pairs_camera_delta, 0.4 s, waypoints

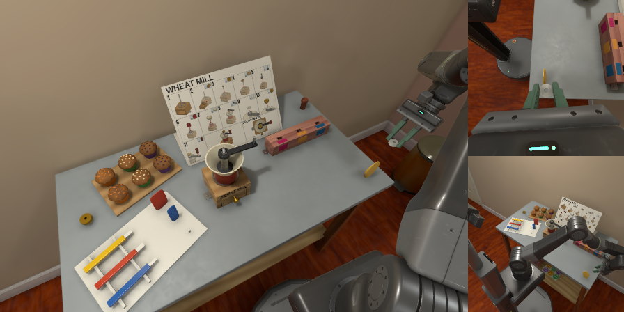R 518 -50 795, -44 75 49, -53 -66 53, 26. Base. Camera 764, -1 -62 -79

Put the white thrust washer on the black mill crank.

position x=-123 y=-21 z=-53 rotation rx=-0.2 ry=-0.2 rz=+0.1 grip=-26 | base forward=+0 left=+0 turn_left=+0.0
